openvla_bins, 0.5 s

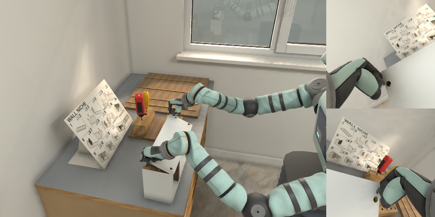R 37 35 1276, -25 83 50, -67 -52 52, 0, tips 18 37 67, 14 42 105, 5 37 63. L -54 202 1008, -18 68 71, 97 22 3, 0, tips 18 -37 67, 14 -43 105, 5 -37 63. Base. Camera 912, -2 -85 -52

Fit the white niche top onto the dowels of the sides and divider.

118 133 135 128 126 127 0 128 128 128 128 128 129 128 128 128 122 133 133 128 127 126 0 128 128 128 128 128 128 128 128 128 128 128 128
